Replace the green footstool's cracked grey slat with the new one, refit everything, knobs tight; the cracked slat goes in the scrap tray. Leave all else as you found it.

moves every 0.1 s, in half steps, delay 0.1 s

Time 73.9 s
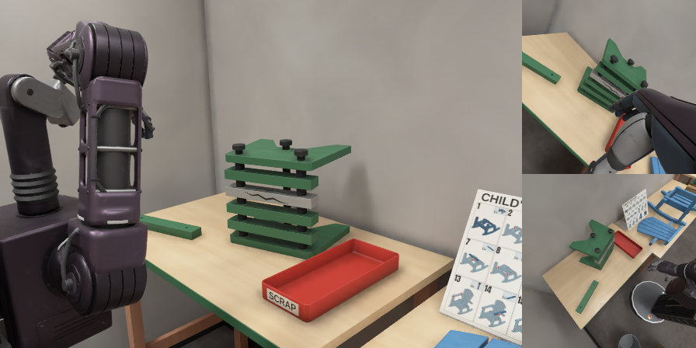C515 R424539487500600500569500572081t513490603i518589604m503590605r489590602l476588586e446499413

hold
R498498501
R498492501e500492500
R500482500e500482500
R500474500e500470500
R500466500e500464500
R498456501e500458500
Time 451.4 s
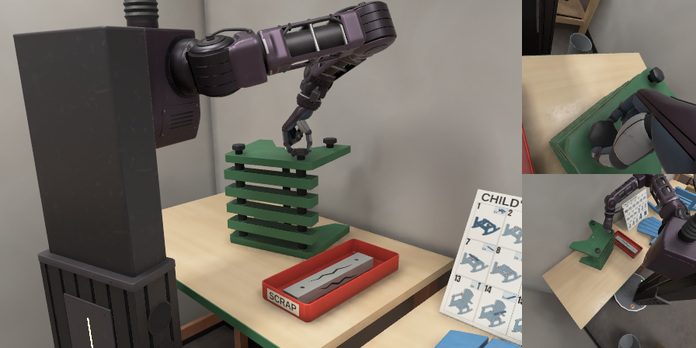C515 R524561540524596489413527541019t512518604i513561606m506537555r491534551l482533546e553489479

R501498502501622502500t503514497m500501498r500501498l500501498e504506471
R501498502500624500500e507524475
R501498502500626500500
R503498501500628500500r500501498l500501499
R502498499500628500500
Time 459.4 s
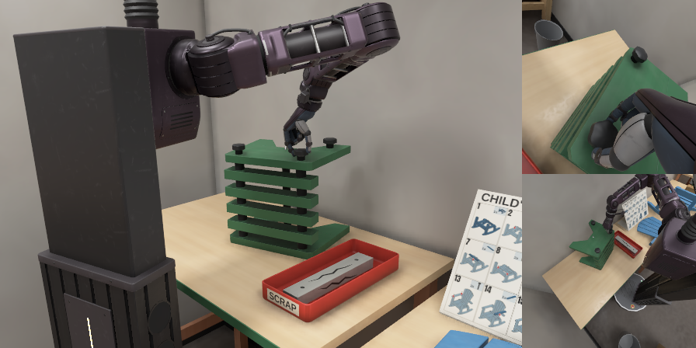C515 R524561540520596482429527566019t511517604i514561606m505537555r492533550l482534545e554490476

R498496501500570500500t505514497i500486496m500501498r500501498l500501499e503506486
R498496501500556500500
R497498499500552500500
R497498499502554499500
R498498501499552498500r499501499
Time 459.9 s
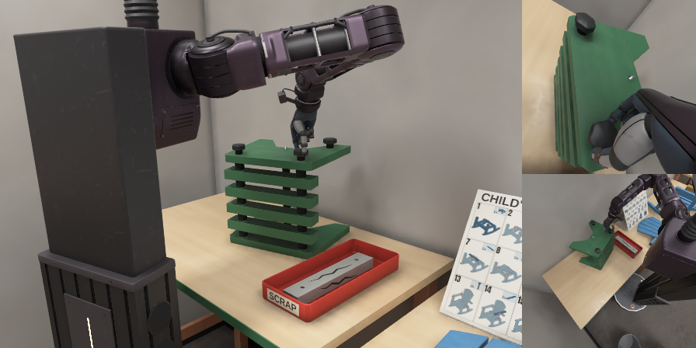C515 R524561540504597474482526595020t512517604i512561605m505538553r492534548l482535543e554491473

R497496499499540498500
R497496499500528500500
R497496499500520500500
R497498499500518500500
R497498499500518500500t506514498r500501500
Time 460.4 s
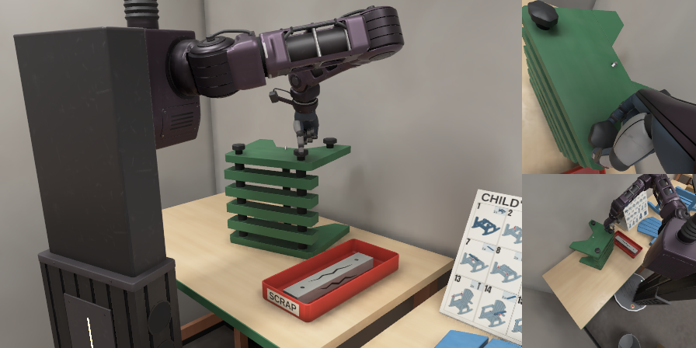C515 R524561540496597474513526596020t511517604i512561605m505538553r491535547l482535543e554491473

R497496499502518499500
R497496499501518497500
R497498499499518498500
R497500499500494500500
hold
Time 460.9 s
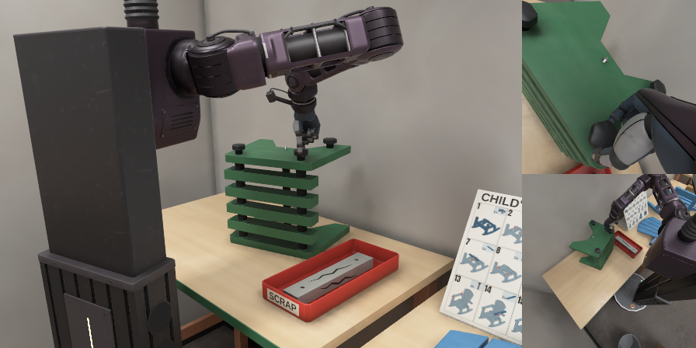C515 R524561540493597475528526593020t511517605i512561605m505538553r491536547l482535543e554492474

hold
hold
hold
R496496501500506500500
R496494501500512500500
R496494501499518498500
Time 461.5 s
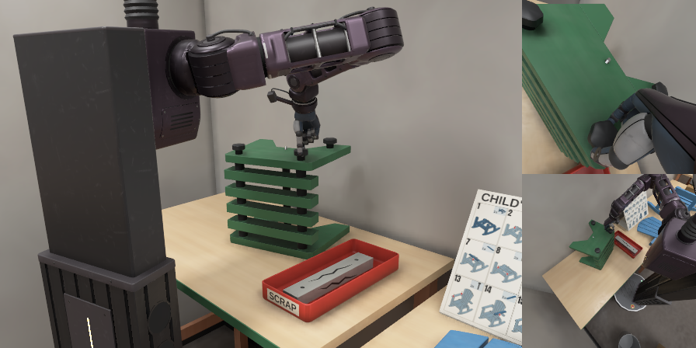C515 R524561540493597475523526594020t512517605i512561605m505538553r491536547l482535543e554492474

R497496499499522498500
R497496499502522499500
R497496499502522499500
R497496499500514500500t507514497i501486497
hold
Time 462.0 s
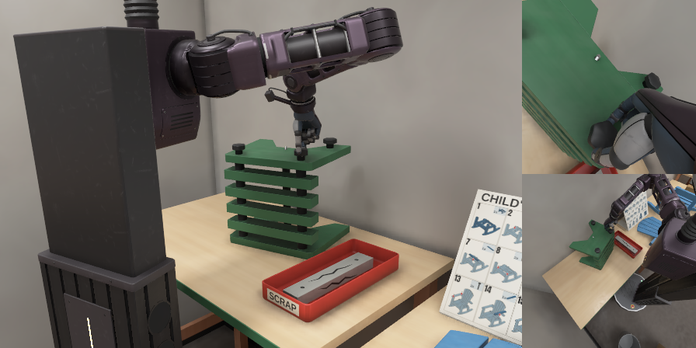C515 R524561540490597477538525589020t511517605i512561605m505538553r491536547l482535543e554492475

hold
hold
hold
R497494499
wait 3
R496494501499486498500t504507499i500493499
R496494501499474498500t499500500i500499500
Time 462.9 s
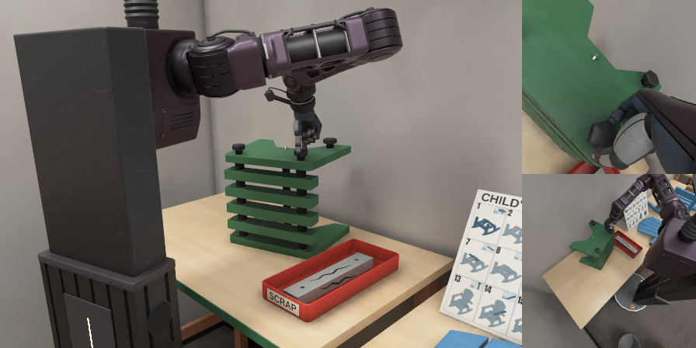C515 R524561540489597477540526588020t511517605i512561605m505538553r491536547l482535543e554492475

R496494501500478500500t500498500i500502500
Rt499496500i500504500
Rt500490500i500510500m500499502r500500501l500500501
R499498498t501491500m500499506r500497503l500499503
R499492498t501495500i501505500m500499506r500499505l500499502
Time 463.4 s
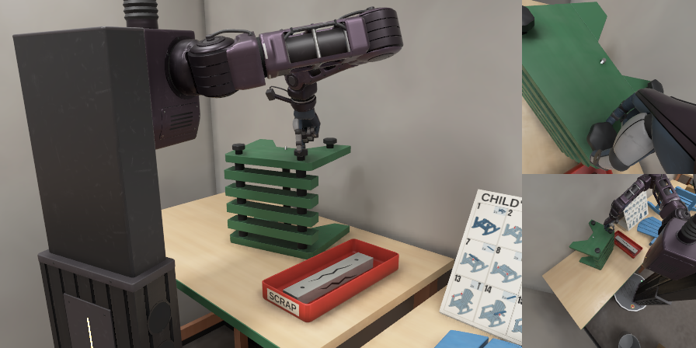C515 R524560540492597476528526592028t511512605i512567606m505537553r491536547l482535543e554492474

R497486499m500500505r500499503l501498504e497486499
R497478499m500500504r500500502l500500503
R499470503r500500502
R509466516503506498500m500500502l500500501
R524466535505512497500r500500502l500500501
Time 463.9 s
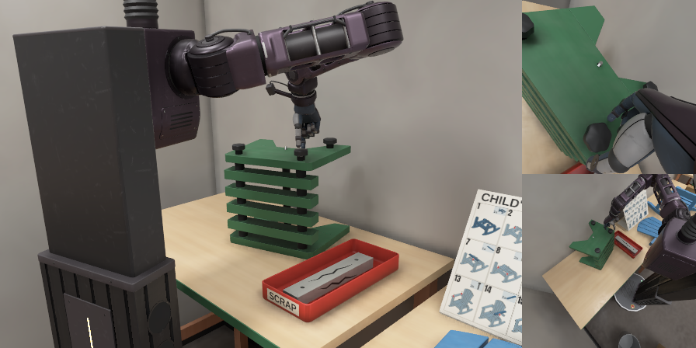C515 R524556540492597475528526592035t512507605i513572606m505536561r491534552l482534548e554489473

R544478560508522494500r500500502
R557490579512528492500
R565498591514532493500l501500501e490502553
R567500590514532493500r500500501e487502558
R563500583513530491500e486504556
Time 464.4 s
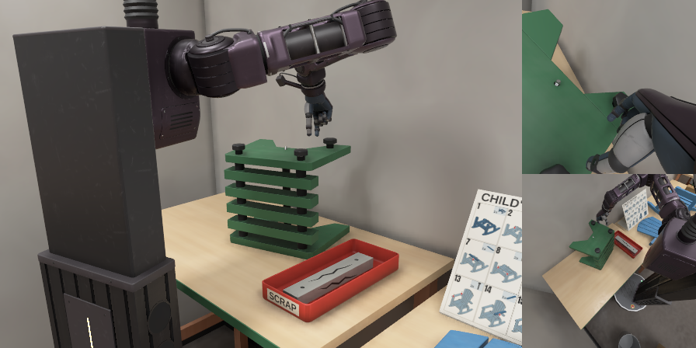C515 R536552556492598484546518587035t512507605i513572606m505536562r491534555l482534549e552488481

R553502573512526492500l500499500e487508551
R538510554510518493500
R527520535507512495500l500499500
R514516517
hold
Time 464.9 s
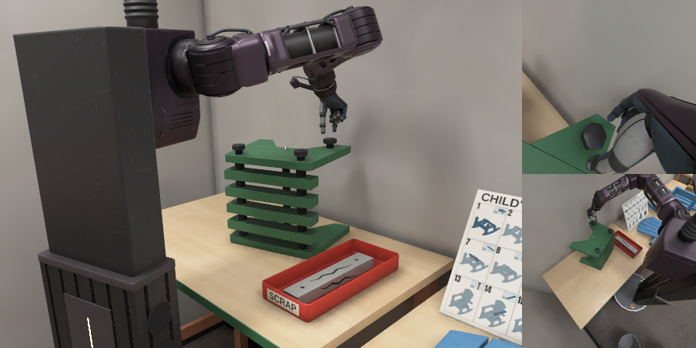C515 R548554573495600494563508577035t512507605i513572606m505536562r491534556l482533550e549490493

R497500499502502499500
hold
hold
hold
R497498499
R497500499t501503500i500496500
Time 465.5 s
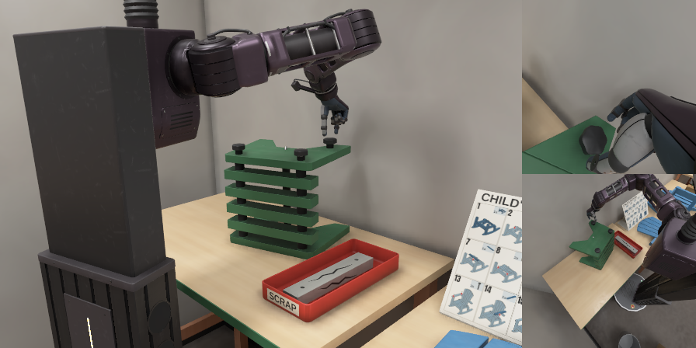C515 R549555574495600494564507576035t512507605i513572606m505536562r491534556l482532550e549491494

R494510499500498500500
R494522499500496500500t500503500i500496500
R494526499t500503500
R497522499i500497500
Rt500507499i500492499m500500498r500500498l500501499
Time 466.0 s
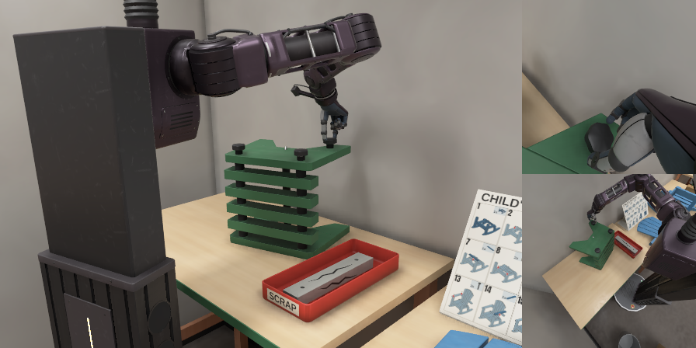C515 R548559574495600494563507577029t513511605i513567606m505536562r491534556l482532550e549493494

R497504499t500502500i500497500m500500501r501500500l501500500
Rt500499500i500502500m500500501r500500501l500500501
Rt500498500m500500501r500500501l500500501
hold
hold
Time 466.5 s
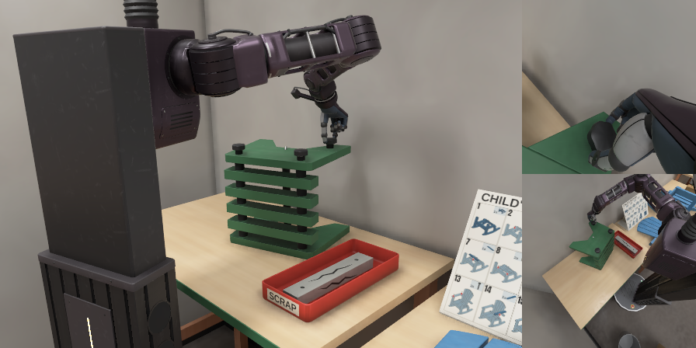C515 R548560574495600494563507577026t513512605i513566605m505536562r492534556l482533550e549494494

hold
hold
R497500499
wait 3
Rt500506500i500495500
hold
Ri500495500
Rt500504500i500495500
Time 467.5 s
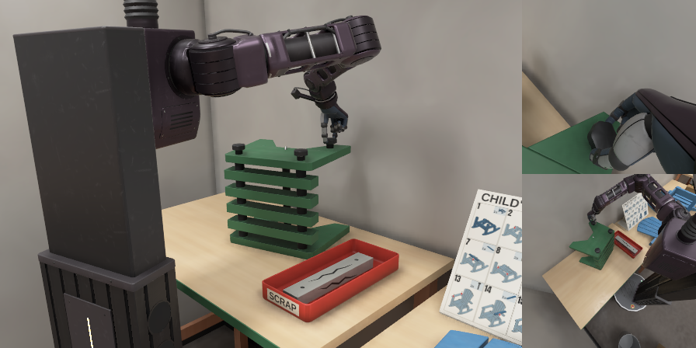C515 R548560574495600494563507577021t513516605i513563605m505536562r492534556l482533550e549494494

Ri500496499
Rt501508498i501492498m500500498r500500498l500500498
Rt501513497i502488497m500500497l501500498
Rt501513497i502488497r500500497
R496496498t501513497i501487497m500500497l501500498
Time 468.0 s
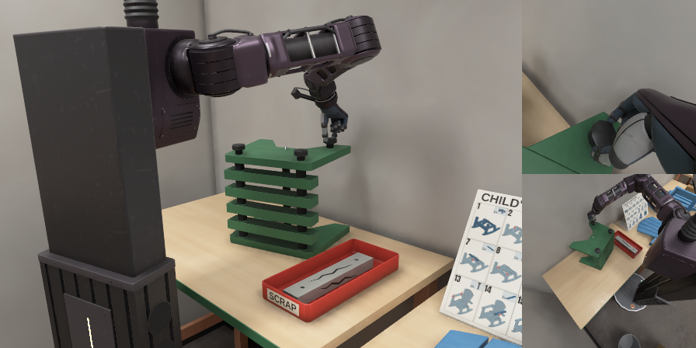C515 R549560574495600494563507577017t513519604i513560605m505536560r492534554l482533549e549494494

R496490498r500500498
R497484499m500500497r500500498l500500498
R497480499r500500498l500500498
R497482499
Rm500500498r500500498l500501498
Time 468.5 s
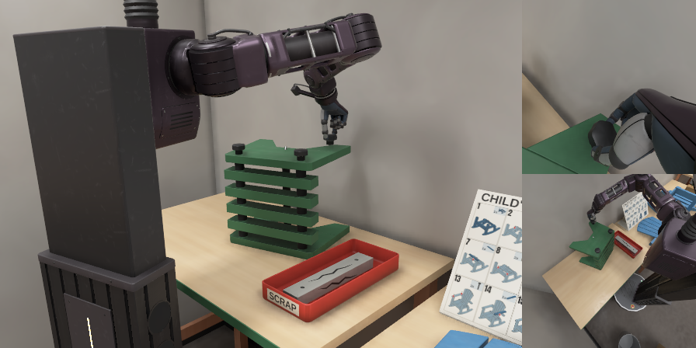C515 R548557574496600494563507577017t513519604i513560605m505536556r492533551l482533546e549493494

hold
hold
R471494501500488500500m500501498r500501498l500501499
R442492501500476500500e497488502
R415492500500464500500e495486506
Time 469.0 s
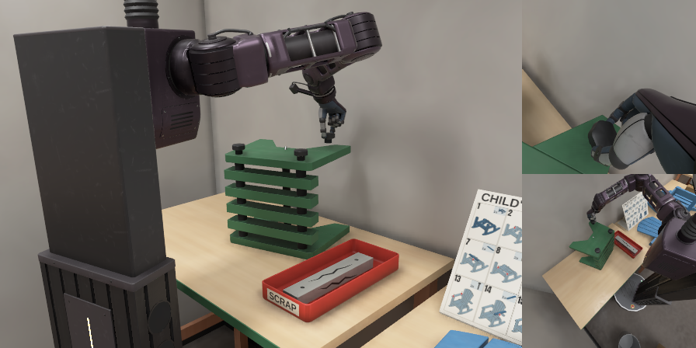C515 R545556574496600494559507580017t513519604i513560605m505537554r492534548l482534544e549492494

R403494501500458500500e494490509
R403498501500456500500e493496515
R412498503500460500500t500513497r499501499l500500499e491496518
R423500502498466501500
R435500501498472501500
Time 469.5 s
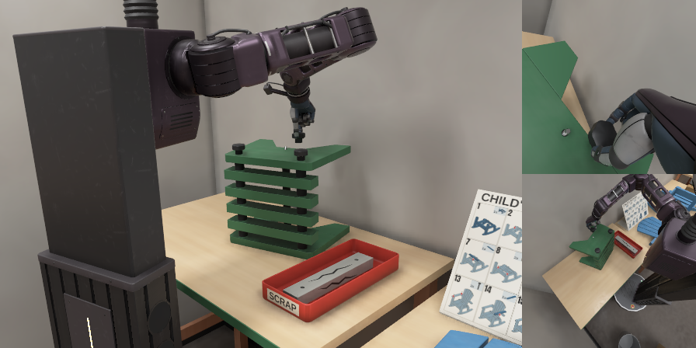C515 R523556574498600493528507596018t513519604i513560605m505537553r492535547l482535543e547489496

R454504500500482500500
R473510499500490500500
R487508499
R494504499
hold
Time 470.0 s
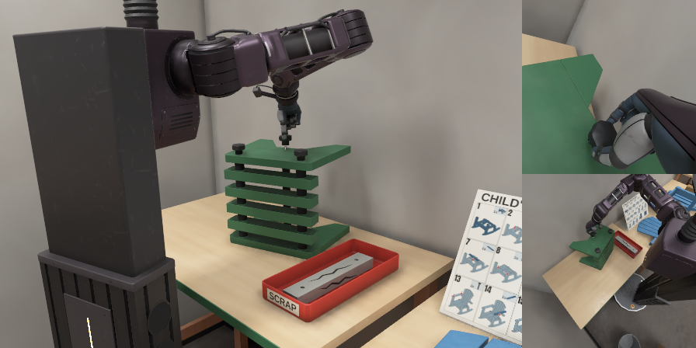C515 R515557574499600492517508598018t512519604i513560605m505537553r491535547l482535543e546490500

R497500499500498500500
hold
R497498499500500500500
R497498499
R498498501502502499500
R498502501
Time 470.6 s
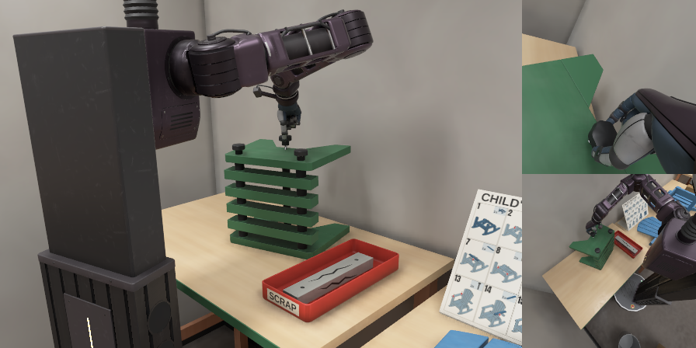C515 R515557574499600492516508598018t512519604i513560605m505537553r491535547l482535543e546490500

R497506499
R497510499
R497510499
R497508499
hold
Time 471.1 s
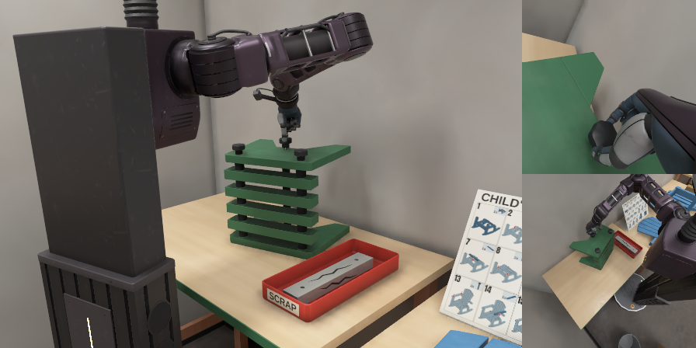C515 R516559574499600493517507598018t512519604i513560605m505537553r491535547l482535543e546492500

R497498499
hold
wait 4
R497498499500514500500
R497498499501530502500
R497500499500552500500
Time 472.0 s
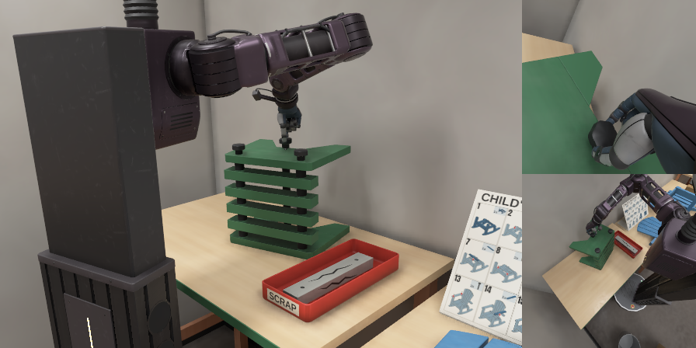C515 R516559574499600493523507597018t512519604i513560605m505537553r491535547l482535543e546492500

R498500501500568500500t503513497r500501500
R497498499500580500500e470488545
R499498498500582500500e458462551
R497500499499582498500e440440561
R496500498499582498500e428434562
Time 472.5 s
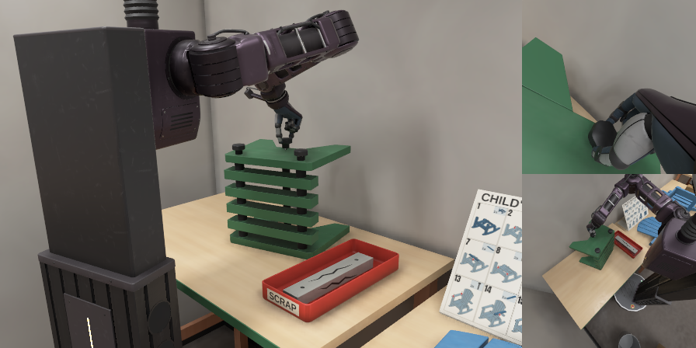C515 R516560574494600495575508565018t512519604i513560605m505537553r491536547l482535543e540489509

R498498497499582498500e422442559
R499498498500584500500e426460551
R499498498500584500500
R498498497500576500500e456502535
R496500498500548500500
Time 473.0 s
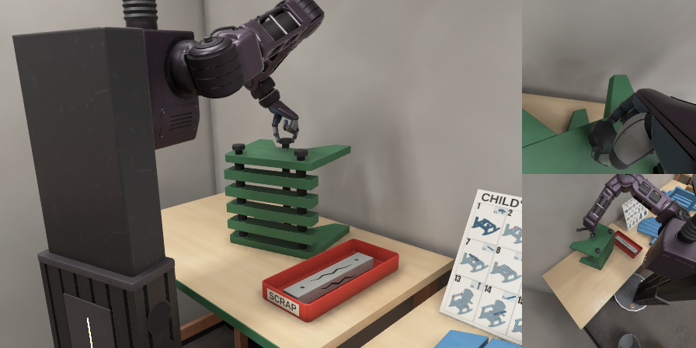C515 R516560574493600500600507499018t513519604i513560605m505537553r491536547l482535543e523478522

R497498499499520498500
hold
R497498499500500500500
hold
R497500499502498499500t501507499i501493499
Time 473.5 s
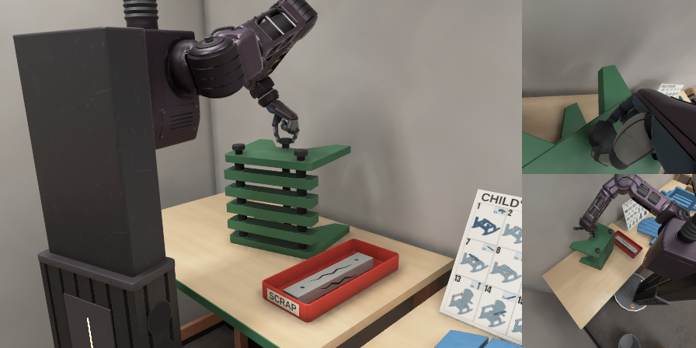C515 R516559574493600501598507483018t513519604i513560605m505537553r491536547l482535543e519479525

R497500499500494500500t501500500i500499500
R500500500499468503500t500498500i500502500
R500500500498426508500t500496500i500504500e533482467
R500500500499394513500t499496500i500504500
R497498499497382514500t500497500e578514434
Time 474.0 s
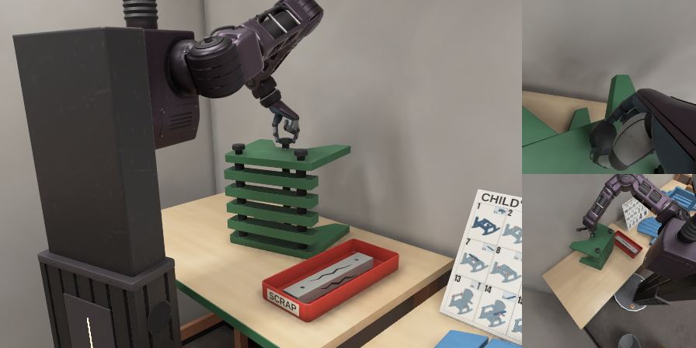C515 R516560575490599497598511517023t513515604i513564605m505537553r491536547l482535543e523477522

R497498502495382513500t500498500e583540433
R498500504491382511500
R498500504488382508500t500499500m500499504r500500501l500499501
R495500503489386505500m500499506r500498505l500499504
R492498503492386503500i500501500m500499506r500499504
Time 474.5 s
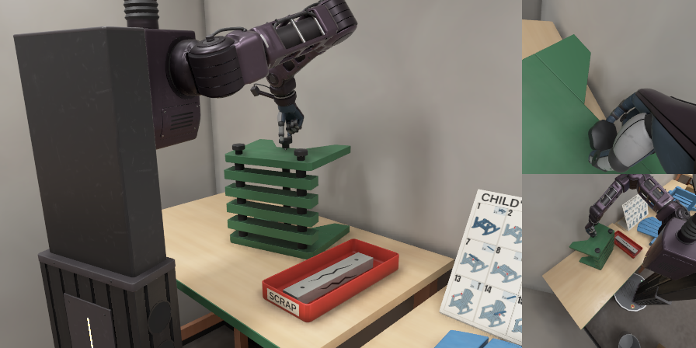C515 R516560575492597478535523591026t513513604i513566605m505537555r491536548l481534543e539483508

R493498500496384501500m500500505r500498504l501499505
R493500497498380501500r500499503e514544495
R495500496500378500500
R493500497502380499500m500500501r500500502l500500502
R492500496502380499500m500500501e490538524
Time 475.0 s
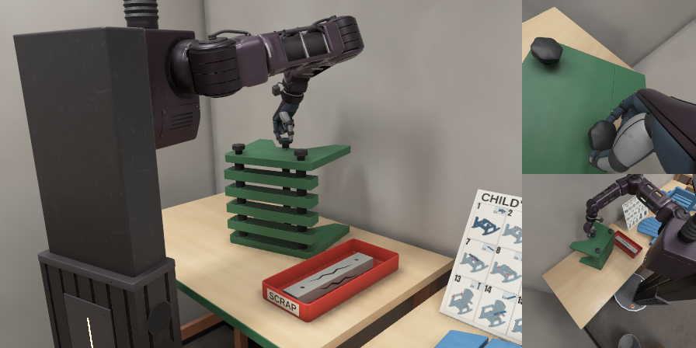C515 R516560575515597479441526577027t513512604i513566605m505536561r491533554l482533549e543493506

R494500495500380500500r500500502e480524534
R495498493500380500500e472514541
R497498495500380500500e463494548
R497500495502380499500e455472551
R498498497502382499500e450460547
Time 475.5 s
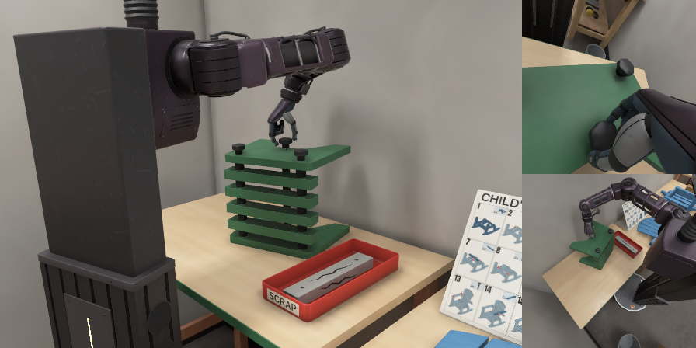C515 R515560574525597503404525488027t513512604i513566605m505536562r491533556l482533550e537498514

R498498494502380499500e443450547
R499498496500400500500e442450540
R501498497499444498500
hold
hold
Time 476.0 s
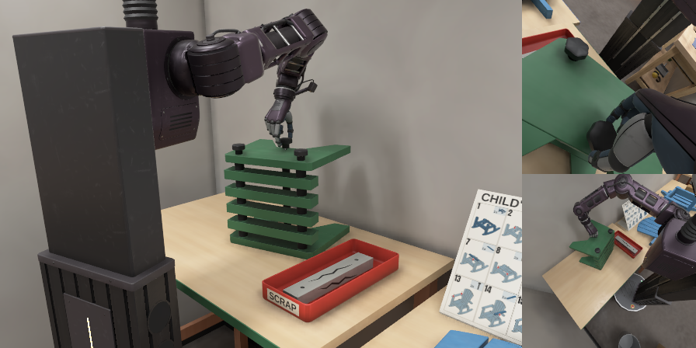C515 R515560574516597520439526425027t513512604i513566605m505536562r491533556l482533550e525488524

hold
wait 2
R496498501
R494500499
hold
hold
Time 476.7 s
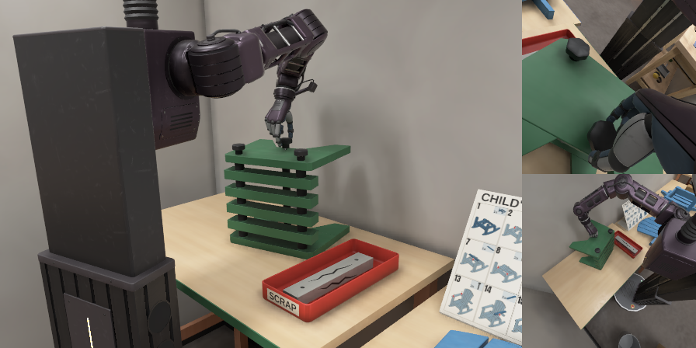C515 R515560574517597520439526425027t513512604i513566605m505536562r491533556l482533550e525488524

R497498499
hold
Rt500505500i500495500
hold
R498498501500504500500t500505500i500495500
R498498501500506500500t500499500i500495500
R497498499500514500500t500501500i500498500
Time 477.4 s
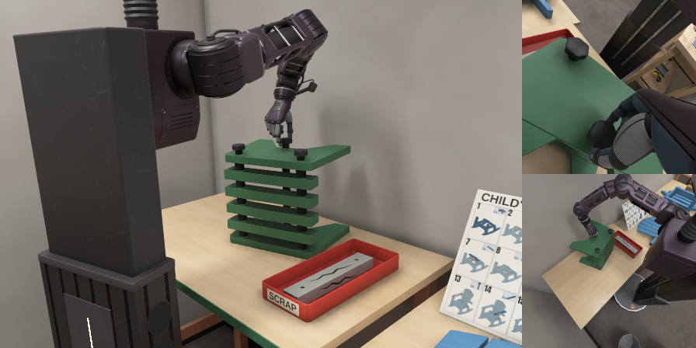C515 R515560574517597519438526426021t513516604i513562605m505536562r491533556l482533550e525488524

R496498501502550499500t500506499i501493499m500500499r500500499l501500499
R495498503502590499500t500512498i501489498m500500497r500500497l501500498e532504473
R495500503500616500500t501514497i501487497e546512461
R497500502501622502500t502514497i501486496m500500497l501500498e551514455
R498498504500622500500m500500497r500500498l501500498e547512453
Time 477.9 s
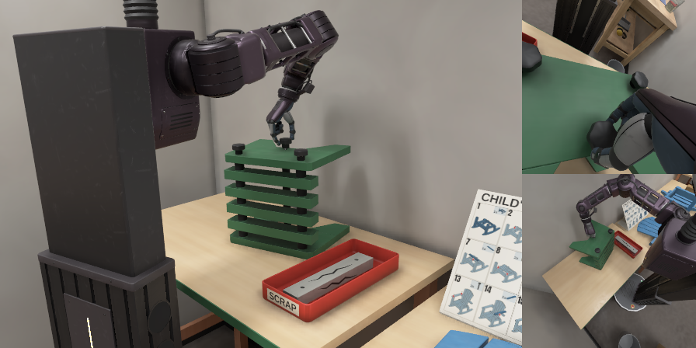C515 R515560574526597506406526478019t512517604i513560605m505536559r492533553l482533548e531489520

R498498504500622500500i502486497r500500498
R498498504500622500500m500500497r500500498l500500498
R499498503500620500500e509458472
R499498503500620500500m500500498r500500498l500500498
R499498503500622500500
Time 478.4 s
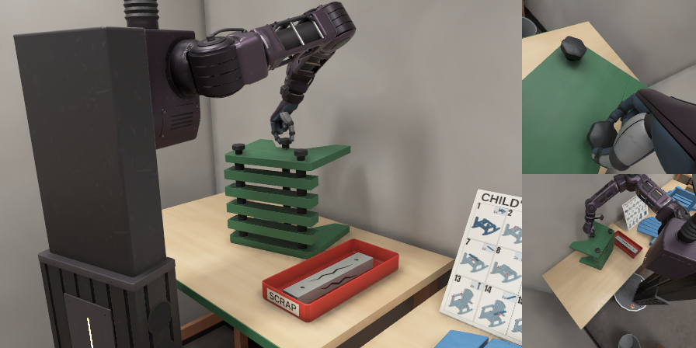C515 R516560575517597480435526571019t512517604i513560605m505536555r492533551l482533546e538485510

R500498500500614500500t503514497i501487497m500501498r500501498l500501498
R500498500499604498500e441430524
R502498499499602498500e454456522
R501498497499606498500e474482515
R501500497499610498500t505514497r500501499l500501499e497510509
